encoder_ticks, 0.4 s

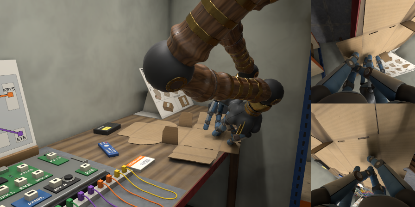R joints -33 74 128 102 -42 -81 127, 626 -262 40, 30 40 -87, -80 60 0, 0, tips 0 28 160, 26 5 188, -1 37 190, -32 4 190. L joints 16 49 -117 105 -2 -74 -3, 517 -189 56, 62 -32 -72, 45 89 0, 0, tips 0 -25 162, 27 -5 189, -1 -34 190, -32 -4 189. Torso joints 444. Base. Camera 30 727 401, 68 -70 -22, -72 -70 1
1677,2895,3501,3207,1567,1121,3496,0,0,28,160,26,5,188,-1,37,190,-32,4,190,2235,2606,715,3246,2023,1206,2015,0,0,-25,162,27,-5,189,-1,-34,190,-32,-4,189,444,0,0,2048

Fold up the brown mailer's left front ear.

1683,2892,3500,3202,1565,1120,3496,0,0,28,160,65,6,193,-1,32,190,-32,4,190,2268,2573,732,3345,2003,1011,2073,0,0,-27,161,35,-5,190,-1,-33,189,-32,-4,189,444,0,0,2048
